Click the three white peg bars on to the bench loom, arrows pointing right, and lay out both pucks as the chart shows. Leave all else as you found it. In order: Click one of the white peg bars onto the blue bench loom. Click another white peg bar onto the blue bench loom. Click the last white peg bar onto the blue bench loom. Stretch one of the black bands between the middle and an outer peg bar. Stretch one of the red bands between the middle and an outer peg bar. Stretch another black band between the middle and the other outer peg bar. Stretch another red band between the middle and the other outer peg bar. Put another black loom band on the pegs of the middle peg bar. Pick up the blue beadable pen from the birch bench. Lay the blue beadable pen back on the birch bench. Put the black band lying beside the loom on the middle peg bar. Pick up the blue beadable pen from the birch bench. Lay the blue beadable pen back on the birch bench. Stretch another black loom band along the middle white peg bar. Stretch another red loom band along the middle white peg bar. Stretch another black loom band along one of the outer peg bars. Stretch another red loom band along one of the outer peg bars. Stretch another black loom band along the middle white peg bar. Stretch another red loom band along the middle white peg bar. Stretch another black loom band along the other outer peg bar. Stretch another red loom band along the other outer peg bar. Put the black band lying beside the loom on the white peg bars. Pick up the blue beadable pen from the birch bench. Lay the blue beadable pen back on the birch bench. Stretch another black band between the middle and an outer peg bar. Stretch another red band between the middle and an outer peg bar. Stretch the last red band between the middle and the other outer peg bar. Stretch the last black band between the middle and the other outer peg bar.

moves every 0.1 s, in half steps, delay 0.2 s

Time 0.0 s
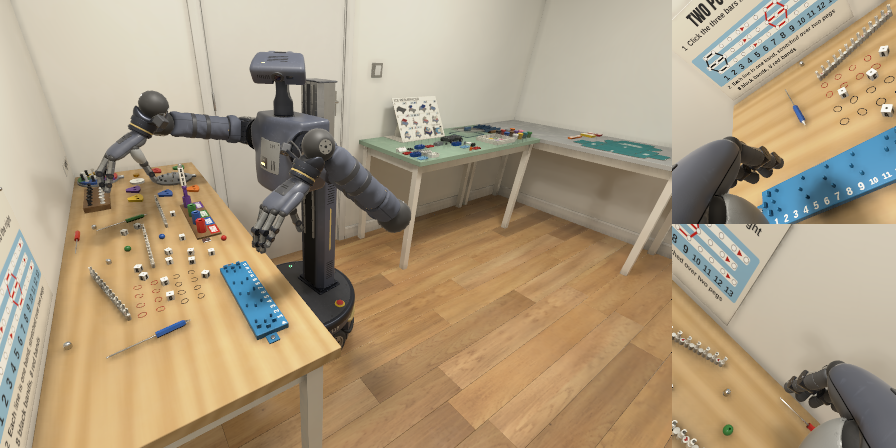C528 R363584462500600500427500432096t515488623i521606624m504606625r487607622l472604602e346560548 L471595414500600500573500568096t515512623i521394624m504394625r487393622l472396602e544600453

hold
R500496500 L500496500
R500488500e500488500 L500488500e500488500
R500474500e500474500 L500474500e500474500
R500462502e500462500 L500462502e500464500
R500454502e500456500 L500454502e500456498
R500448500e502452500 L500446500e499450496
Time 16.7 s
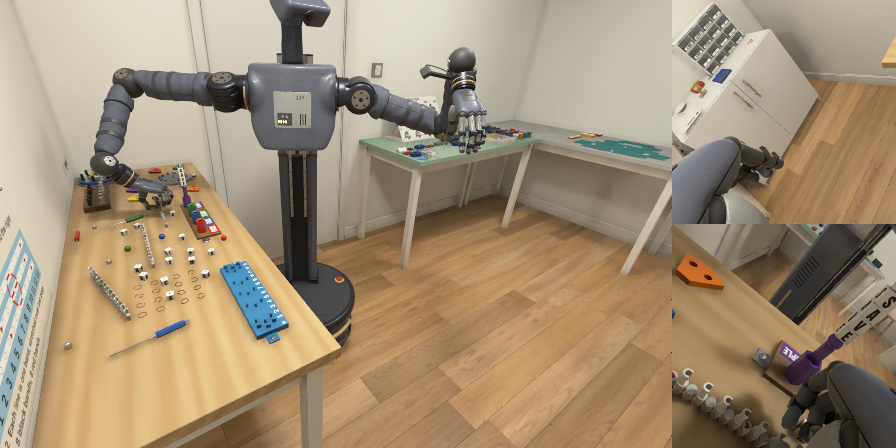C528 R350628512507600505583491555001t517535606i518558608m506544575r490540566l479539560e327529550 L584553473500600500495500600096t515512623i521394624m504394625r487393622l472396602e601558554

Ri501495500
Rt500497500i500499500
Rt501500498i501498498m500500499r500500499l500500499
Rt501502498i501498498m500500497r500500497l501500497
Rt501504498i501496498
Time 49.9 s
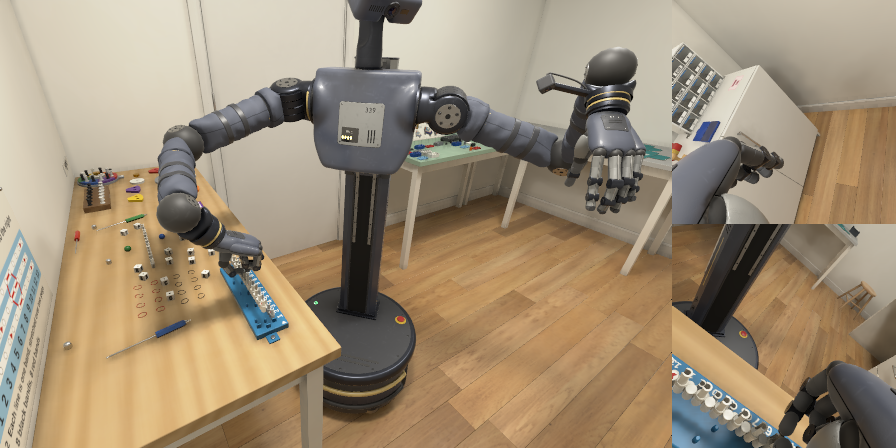C528 R453615403504600503582495556000t518536606i519554608m507544565r490543557l478541552e407555456 L614553387500600500525500597096t515512623i521394624m504394625r487393622l472396602e653558460

R500516500503502493500
R500522500
R500522500
R500518502
R500510500
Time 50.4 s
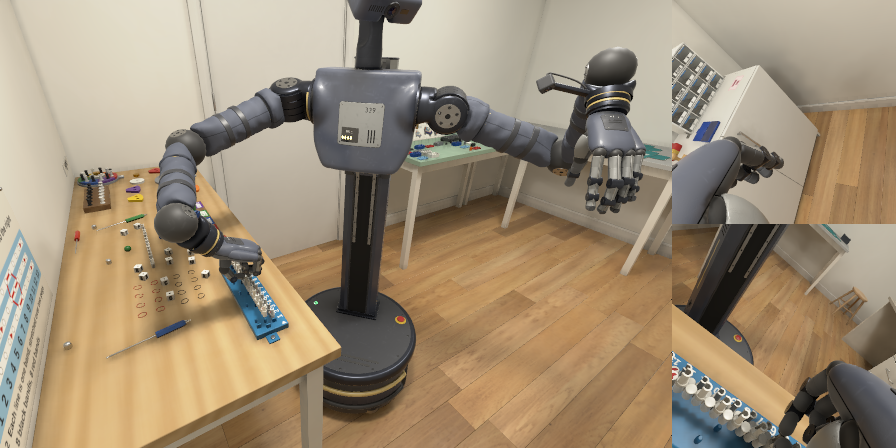C528 R453620403508600505583491556000t518536606i519554608m507544565r490543557l478541552e408558456 L614553387500600500525500597096t515512623i521394624m504394625r487393622l472396602e653558460

hold
hold
hold
R498500500502500500500
R498502500
R500506500
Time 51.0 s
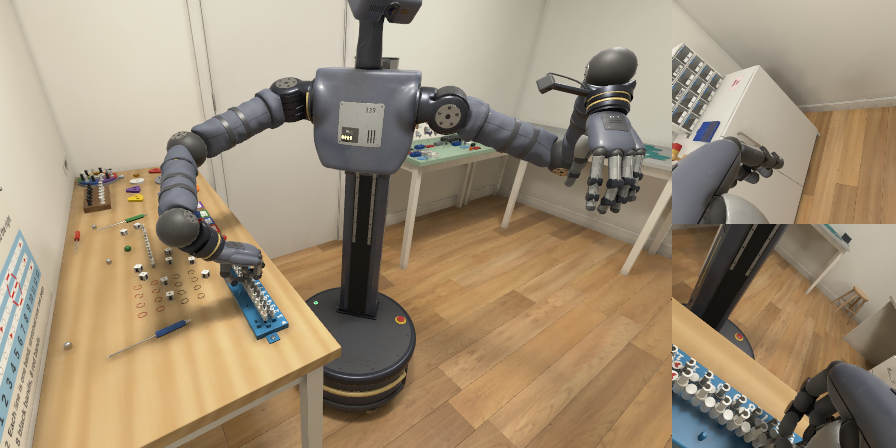C528 R453621403508600505583491555000t518536606i519554608m507544565r490543557l478541552e408559456 L614553387500600500525500597096t515512623i521394624m504394625r487393622l472396602e653558460

R500510500500500502500
R500510500
R500512502
hold
hold
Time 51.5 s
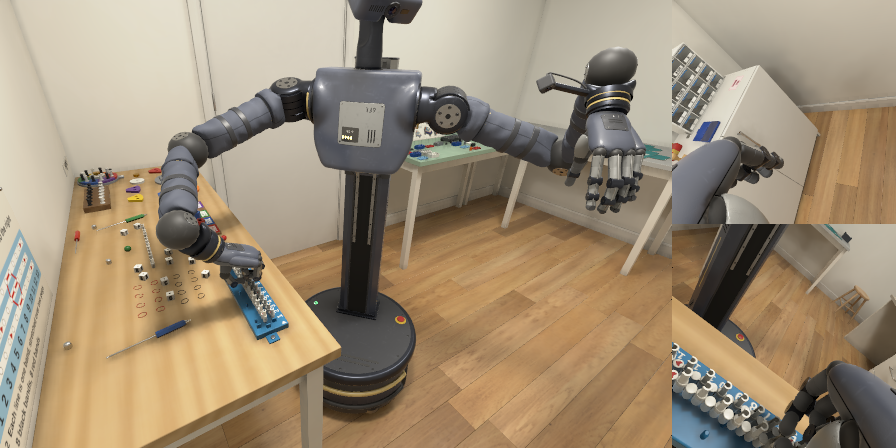C528 R453622403507600505583491555000t517536605i519554607m507544565r490543557l478541552e409559456 L614553388500600500525500597096t515512623i521394624m504394625r487393622l472396602e653557460

R498508500
R498506500
R500500500
R500496502
R498494500
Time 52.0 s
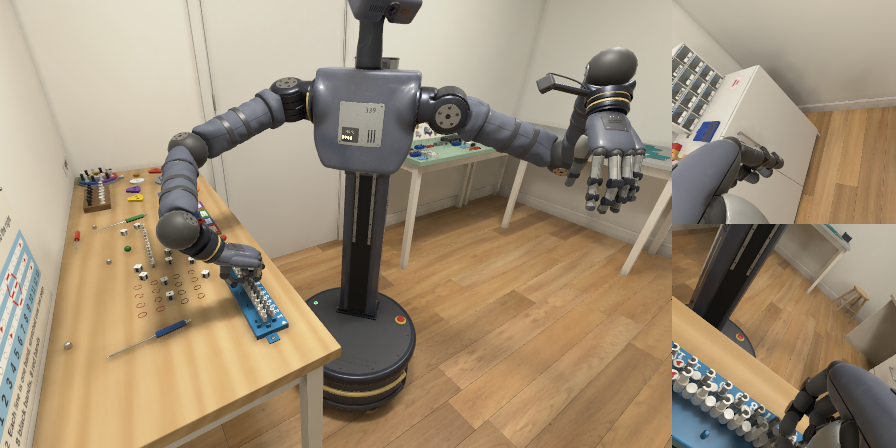C528 R453622403507600506583491555000t517536606i519554608m507544565r490543557l478541552e409559456 L614553387500600500525500597096t515512623i521394624m504394625r487393622l472396602e653558460

R500492500
hold
hold
hold
R500500500502500498500
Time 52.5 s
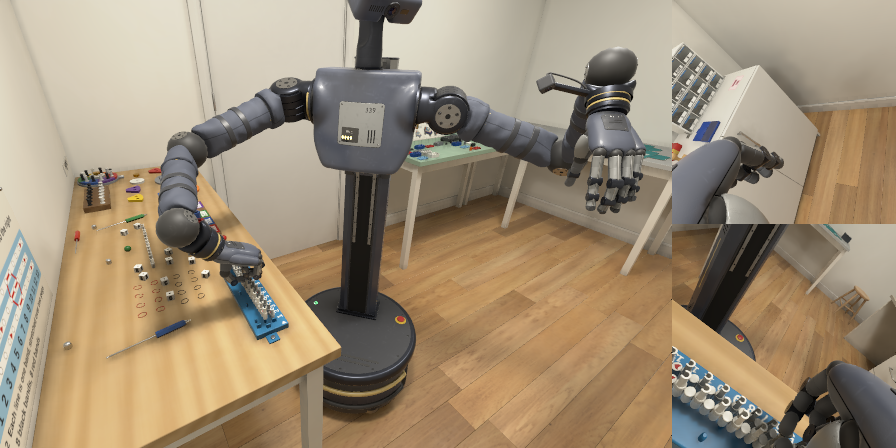C528 R453621403507600506583491555000t517536606i519554608m507544565r490543557l478541552e409559456 L614553387500600500525500597096t515512623i521394624m504394625r487393622l472396602e653557460

R500500498
R502500498504500497500t501503499i501496497
R501500496506500497500
hold
R502500498504500499500
hold
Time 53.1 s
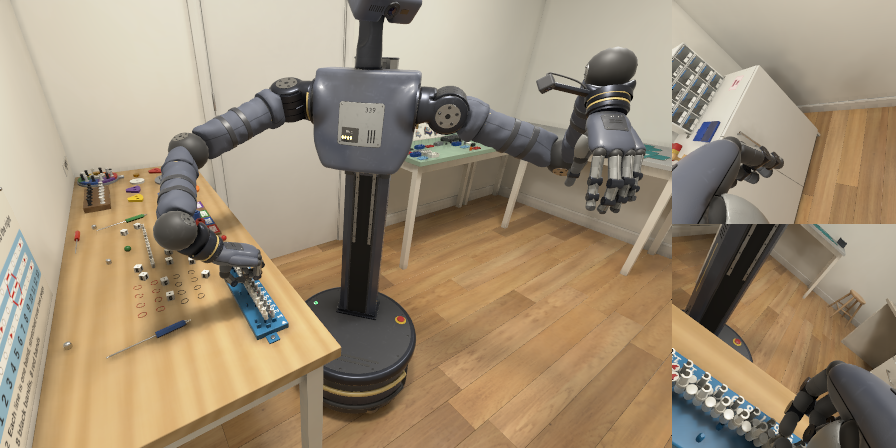C528 R454621403509599509583488555000t518536606i519553607m507544565r490543557l478541552e410560454 L614553387500600500525500597096t515512623i521394624m504394625r487393622l472396602e653557460

hold
hold
R500500500498500500500
R500500500496500503500
R500500500497500505500
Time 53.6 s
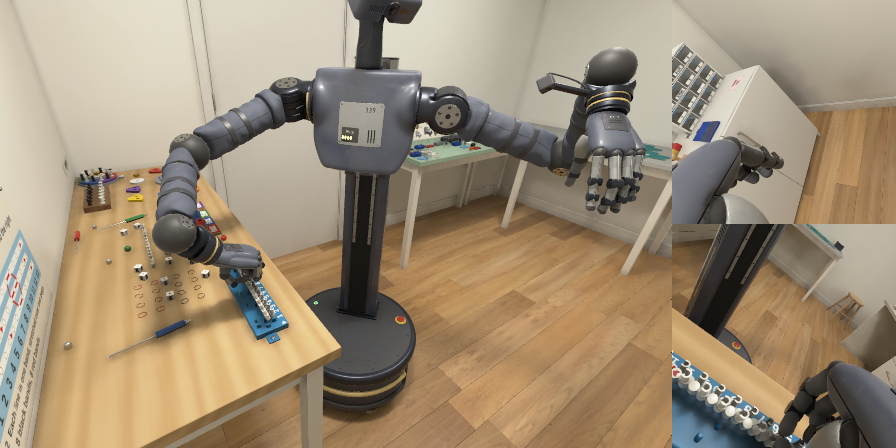C528 R454621403509599510583487555000t518536606i519553607m507544565r490543557l478541552e411560454 L614553387500600500525500597096t515512623i521394624m504394625r487393622l472396602e653558460

R500500502495500507500
R500500502496500509500e492486501
R500498500494500509500
R500498500494500509500
R500500502494500509500
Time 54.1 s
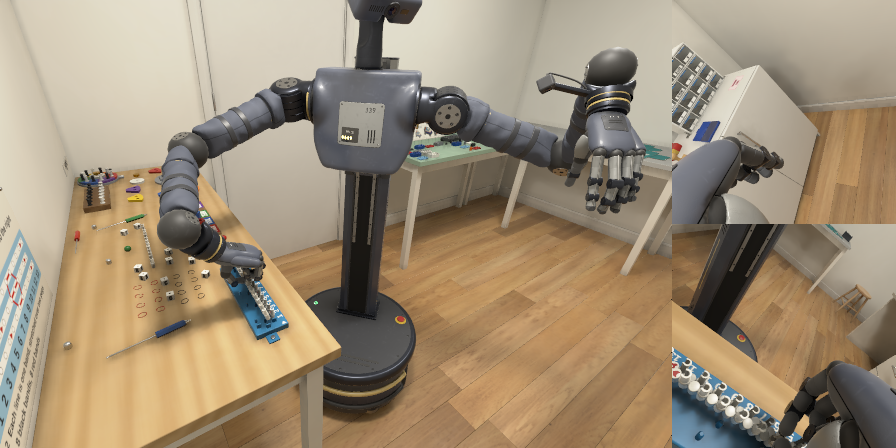C528 R454621403503600506583494555000t518536606i519553607m507544565r490543557l478541552e409557455 L613553387500600500525500597096t515512623i521394624m504394625r487393622l472396602e653558460

R502500502496500509500
R502500500495500507500
R502500500495500507500
R500500502494500509500
R500500502494500509500
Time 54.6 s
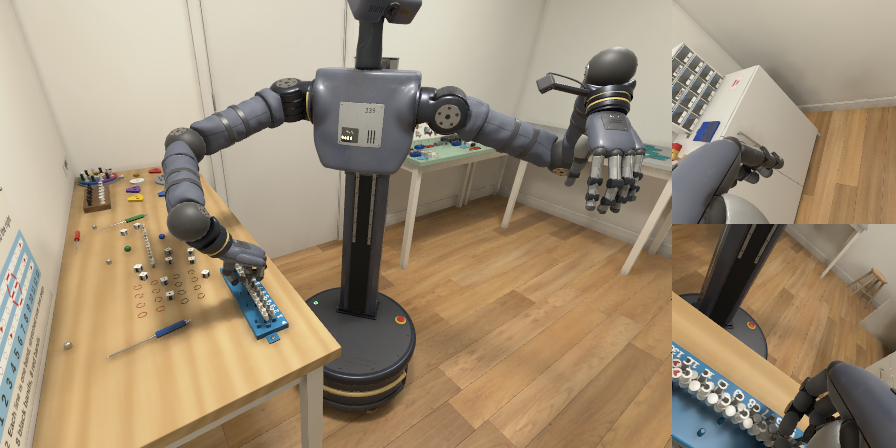C528 R454621402496600501583503555000t518536606i519553607m507544565r490543557l478541552e408556455 L614553387500600500525500597096t515512623i521394624m504394625r487393622l472396602e653558460

R500500502496500509500
R500500500496500509500
R502498500495500507500
R500498500495500507500
R500500500497500505500
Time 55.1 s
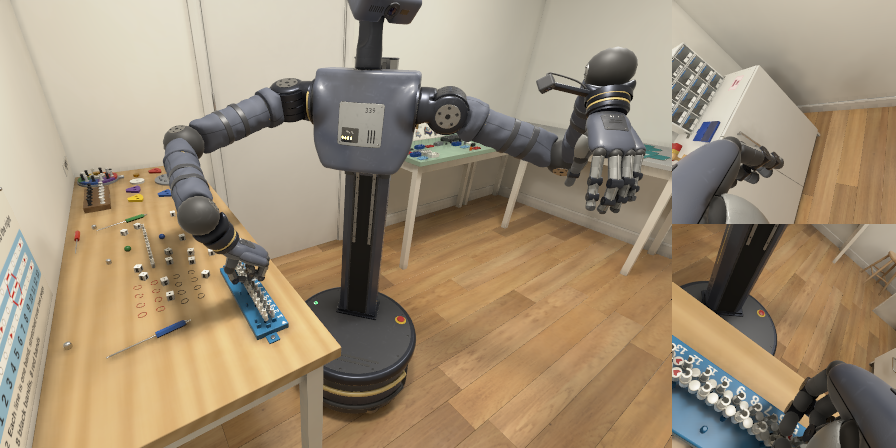C528 R454621402487599496582513555000t518536606i519553607m507544565r490543557l478541552e407555456 L614553387500600500525500597096t515512623i521394624m504394625r487393622l472396602e653558460

hold
hold
R500500502500500502500
R500500502498500502500
R502500502496498503500
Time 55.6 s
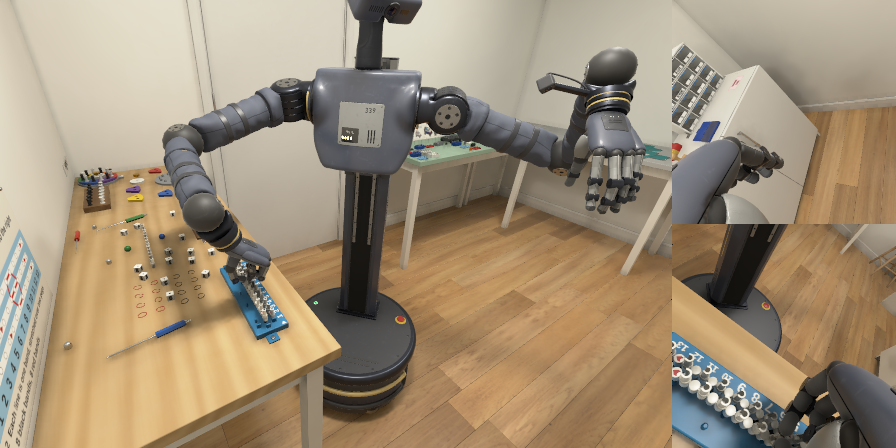C528 R454621402485599494582516555000t518536606i519553607m507544565r490543557l478541552e407554456 L614553387500600500525500597096t515512623i521394624m504394625r487393622l472396602e653558460

R500500500496498503500
R500502500499498504500t500504498i501498499
R500504500
R502506502498500502500
R500510502
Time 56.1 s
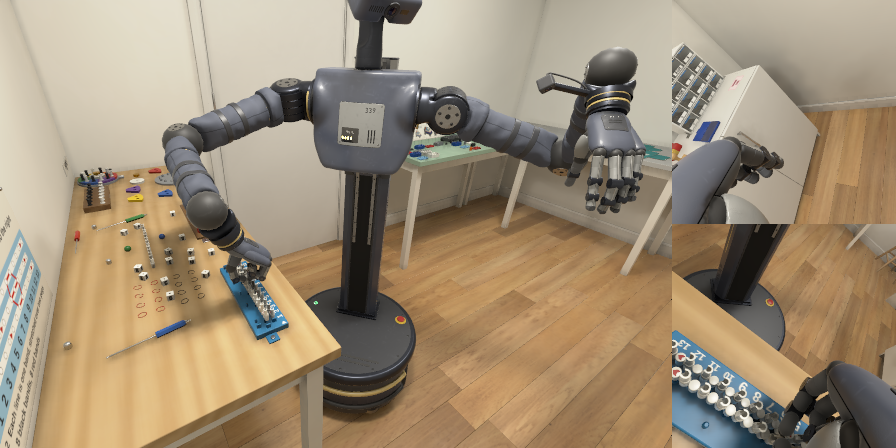C528 R454621402482598492581520555000t518536606i520553607m507544565r490543557l478541552e407554456 L614553387500600500525500597096t515512623i521394624m504394625r487393622l472396602e653558460

R500510500
R500510500
R500510500
hold
hold
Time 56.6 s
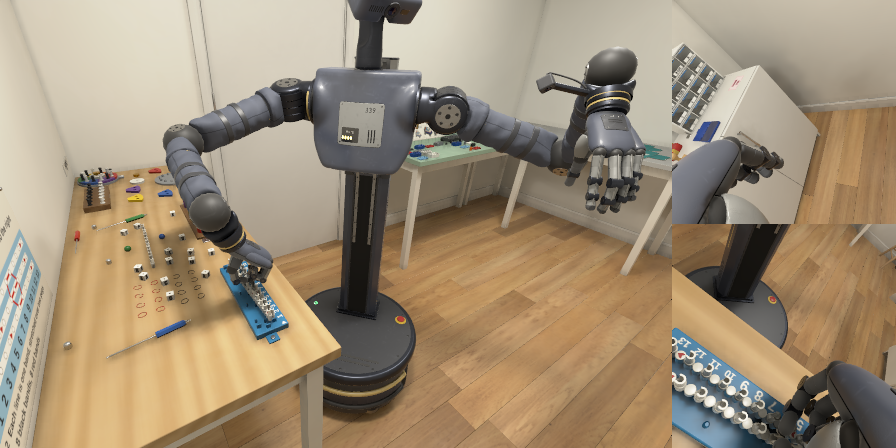C528 R454622402481598491581521555000t518535606i520553606m507544565r490543557l478541552e407555456 L614553387500600500525500597096t515512623i521394624m504394625r487393622l472396602e653558460

hold
R500504500
R500500500
R500494500502500498500
R498490500503500493500
R498490498506500489500
R498496498507502484500
